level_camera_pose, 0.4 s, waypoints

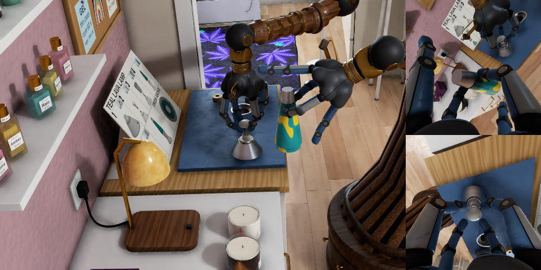R 46 864 1457, 0 100 0, -43 0 90, 49, tips 0 -35 179, 35 0 179, 0 34 179, -34 0 178. L 160 706 1253, -78 57 27, 33 0 94, 37, tips 0 26 178, 123 0 175, 0 -30 178, -123 0 175. Base. Camera 993, -5 53 85, 99 10 0
R512716614500600500457500590049t500500500i500500500m500500500r500500500 L540676563422557527533500594037t500500500i500500500m500500500r500500500 B500500500

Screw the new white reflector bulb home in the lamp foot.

R512716614500600500405500532050 L540676563422557527533500594022t499477487i506500495m502534479r494500495
